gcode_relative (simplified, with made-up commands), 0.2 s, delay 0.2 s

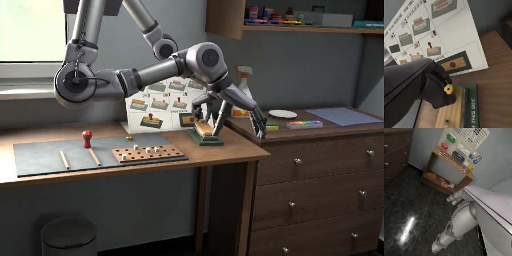R 386 -348 1072, 0 0 -100, 100 0 0, 96, tips 15 -12 123, 26 105 124, 5 106 125, -16 106 122, -40 102 103. L 446 470 875, 0 0 -100, 64 -77 0, 27, tips 15 -26 125, 22 -68 126, 5 -68 125, -11 -40 66, -27 -38 60. Base. Camera 81 -1423 1413, 16 94 -29, 99 -15 6

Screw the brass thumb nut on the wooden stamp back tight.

T2 G91 G1 X0.4 Y-0.6 Z0.7 A0.0 B-0.1 C-0.5 S21.0
T2 M100 (thumb) 0.1 -3.9 0.0
T2 M100 (index) -0.1 4.8 0.0
T2 M100 (middle) 0.0 4.2 0.0
